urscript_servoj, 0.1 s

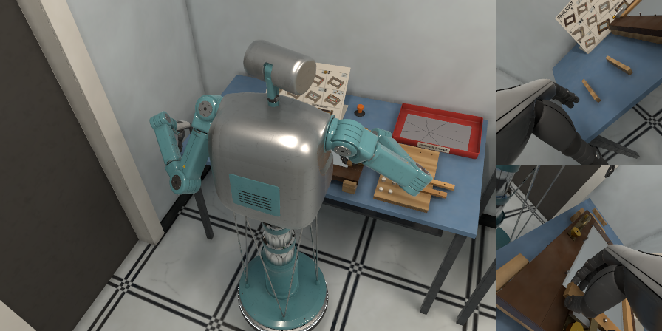R joints 20 51 -43 105 79 -55 -64, 362 -201 90, 14 2 -99, 3 100 3, 19, tips 14 28 124, 20 62 125, 4 63 125. L joints -33 9 71 130 66 -89 -38, 151 490 196, 0 0 -100, -100 0 0, 96, tips 15 12 123, 21 -106 124, 4 -106 125. Torso joints 426. Base. Camera -910 -423 1401, 60 35 -72, 41 -91 -9
servoj([0.3443, 0.8871, -0.7428, 1.8282, 1.3710, -0.9561, -1.1182]) # right
rq_move(205) # right
set_thumb([0.014, 0.028, 0.124]) # right
set_index([0.020, 0.062, 0.125]) # right
set_middle([0.004, 0.063, 0.125]) # right
servoj([-0.5718, 0.1513, 1.2353, 2.2704, 1.1591, -1.5521, -0.6652]) # left
rq_move(0) # left
set_thumb([0.015, 0.012, 0.123]) # left
set_index([0.021, -0.106, 0.124]) # left
set_middle([0.004, -0.106, 0.125]) # left
set_torso([0.426])
set_base([0.000, 0.000, 0.0000])

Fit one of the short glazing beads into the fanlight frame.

servoj([0.3397, 0.8804, -0.7460, 1.8148, 1.3687, -0.9481, -1.1308]) # right
rq_move(244) # right
set_thumb([0.017, 0.049, 0.118]) # right
set_index([0.020, 0.048, 0.121]) # right
set_middle([0.005, 0.057, 0.122]) # right
set_base([0.000, 0.000, -0.0001])
